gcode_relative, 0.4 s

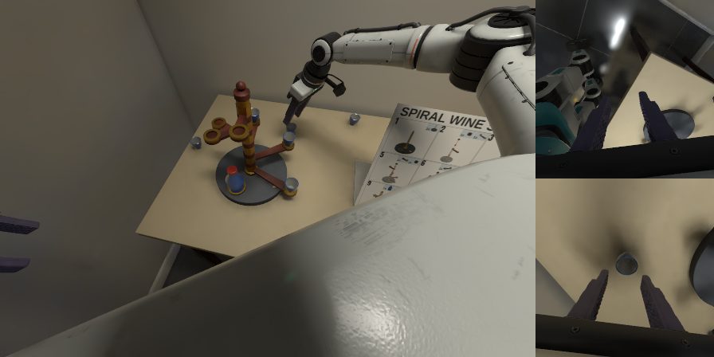R 626 -333 76, 27 12 -96, -40 91 0, 53. L 340 283 259, -1 -29 -96, 100 -3 0, 47. Base. Head -23 57. Camera 134 -27 546, 50 -21 -84, -39 -92 0

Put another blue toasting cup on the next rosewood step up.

T1 G91 G1 X0.1 Y0.1 Z-15.2
